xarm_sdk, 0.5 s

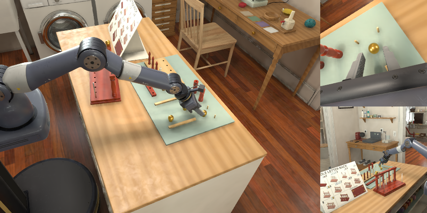R 823 -211 52, 62 -16 -77, -25 -97 0, 42. Base. Camera 288 -871 891, 31 63 -71, 91 -40 4
arm.set_servo_cartesian([823.3, -211.2, 51.8, 179.9, -39.9, -14.2])
arm.set_gripper_position(323)
base.move(0.0, 0.0, 0.0)

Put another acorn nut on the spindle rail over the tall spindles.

arm.set_servo_cartesian([831.6, -213.7, 42.1, 179.9, -39.9, -14.2])
base.move(0.0, 0.1, 0.0)
